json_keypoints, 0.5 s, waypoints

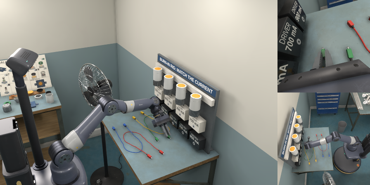R 709 -60 899, 11 -70 -70, -99 -15 0, 12. Base. Camera -15 -1159 1901, 38 80 -47, 90 -43 -1
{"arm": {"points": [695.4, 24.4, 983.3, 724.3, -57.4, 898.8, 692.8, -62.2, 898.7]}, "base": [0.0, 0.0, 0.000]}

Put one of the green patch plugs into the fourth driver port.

{"arm": {"points": [577.1, -61.1, 1084.4, 637.3, -121.5, 999.4, 621.6, -133.9, 999.5]}, "base": [0.0, 0.2, 0.000]}
